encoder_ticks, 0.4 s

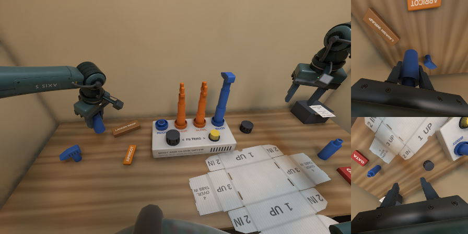R joints 106 72 -98 83 -92 91 -141, 484 -498 243, 13 -8 -99, 48 88 -1, 56. L joints 102 29 -116 79 -95 79 -70, 578 231 154, 18 30 -94, -86 50 0, 39. Torso joints 366. Base. Head -8 41. Camera 113 -12 542, 75 -11 -66, -14 -99 0
3252,2865,928,2991,1002,3083,447,56,3213,2373,728,2948,968,2949,1257,39,366,0,0,2048,1956,2514

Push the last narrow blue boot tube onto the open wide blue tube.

3199,2986,913,2997,949,2991,446,56,3213,2295,738,2939,967,2905,1137,33,366,0,0,2048,1956,2513
